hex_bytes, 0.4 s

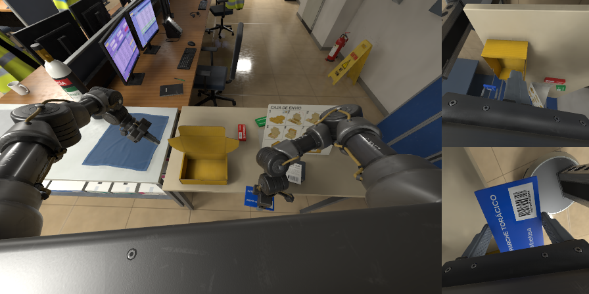R 175 692 172, 0 100 0, -19 0 -98, 87. L -321 621 426, 62 77 -18, 28 0 96, 0. Base. Head -4 57. Camera 813, 0 84 54, 100 0 0

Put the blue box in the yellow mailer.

54DA0C7F58137FFBBD4D0800800800800800800FFF800800800800800
